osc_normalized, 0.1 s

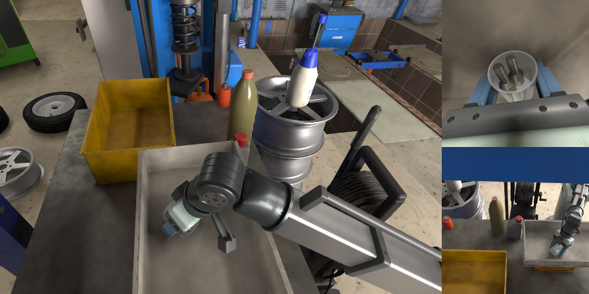R 794 -323 183, 32 -26 -91, 77 63 9, 57. Camera 788 -35 679, -18 -70 -69, -98 20 5

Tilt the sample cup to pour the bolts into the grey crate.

[-0.001, -0.003, -0.003, -0.070, -0.022, 0.024, -0.06]
